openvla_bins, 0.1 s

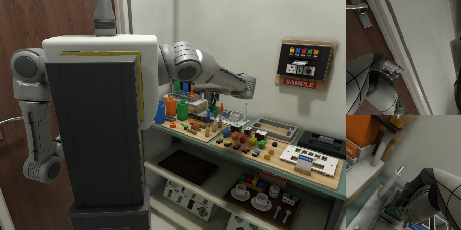R 252 -68 1518, 4 90 43, 63 -35 69, 0, tips 17 42 133, 26 58 135, 7 58 134, -11 46 61. L -529 -182 874, -32 -71 -63, 93 -35 -8, 104, tips 9 10 133, 25 -112 135, 6 -113 135, -11 -113 131. Base. Camera 612, 0 -92 -39

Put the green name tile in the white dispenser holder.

128 129 128 130 128 129 0 128 128 128 128 128 128 128 128 128 128 128 128 128 128 128 128 128 128 255 128 128 128 128 128 128 128 128 128 128 128 128 128 128 128
